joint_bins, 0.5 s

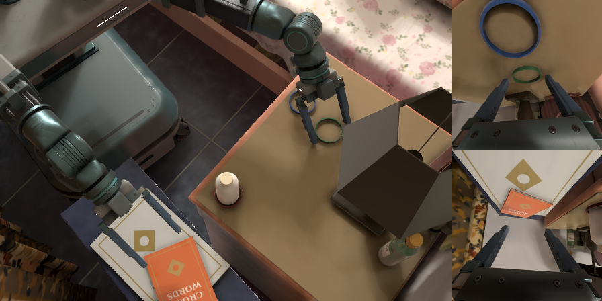R joints -7 3 28 0 -32 0, 678 -88 81, 84 11 -53, -13 99 0, 80. L joints 23 62 88 21 -58 -37, 701 364 18, 60 -8 -79, 14 99 0, 80. Torso joints 319. Camera 917 -79 1019, -30 21 -93, 64 77 -3

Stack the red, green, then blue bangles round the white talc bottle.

128 128 128 128 128 128 255 128 128 128 127 127 128 175 128
